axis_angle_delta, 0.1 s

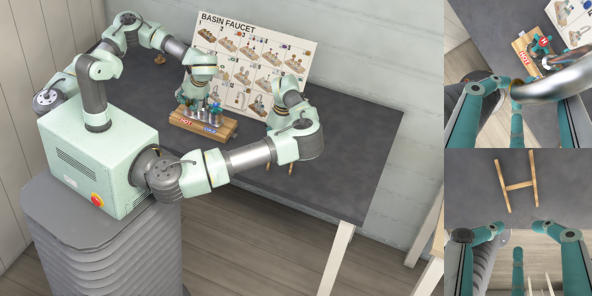R 541 -261 978, 0 0 -100, -33 -95 0, 50, tips 0 -32 146, 29 17 146, -29 17 146. L 479 66 1029, 15 38 -91, 97 11 20, 26, tips 0 21 146, 19 -11 147, -16 -12 145. Base. Camera -599 -828 2205, 58 40 -71, 60 -80 3

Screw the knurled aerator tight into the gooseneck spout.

right position: -0.1 0.0 0.1; rotation: 0.41 -0.91 0.08 0.1; gripper: 5.0; thumb: 0.0 0.0 0.0; index: 0.0 0.0 0.0; middle: 0.0 0.0 0.0
left position: -0.1 0.2 0.0; rotation: 0.00 -0.01 -1.00 30.0; gripper: 2.9; thumb: 0.0 0.3 0.0; index: 0.0 -0.1 -0.1; middle: -0.3 0.0 0.0
base: 0.0 0.0 0.0
